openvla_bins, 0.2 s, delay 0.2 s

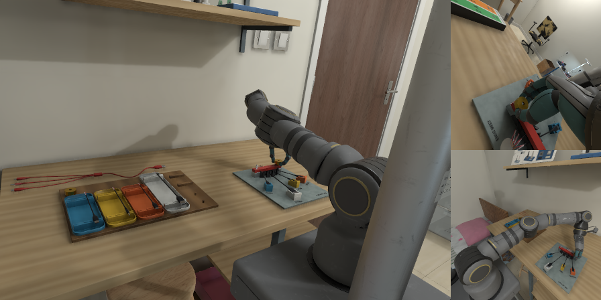R 179 38 1021, -9 94 34, 80 27 -53, 19, tips 12 24 104, 20 56 105, 5 55 105. Base. Camera 409, 9 -94 -33

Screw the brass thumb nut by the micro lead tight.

128 128 128 129 118 124 60 126 123 129 128 131 129 128 131 129 128 128 128
